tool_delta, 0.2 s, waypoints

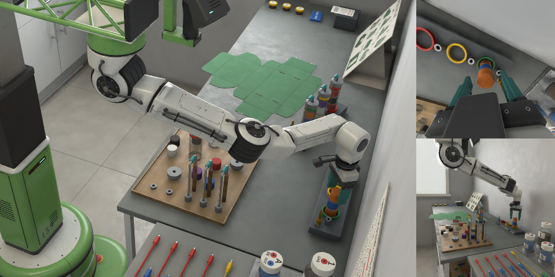R 472 1191 1154, 0 100 0, 23 0 -97, 65. Base. Camera 2121, 4 65 76, 100 -6 0

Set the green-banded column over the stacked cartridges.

R499498488500500499500 B500500500
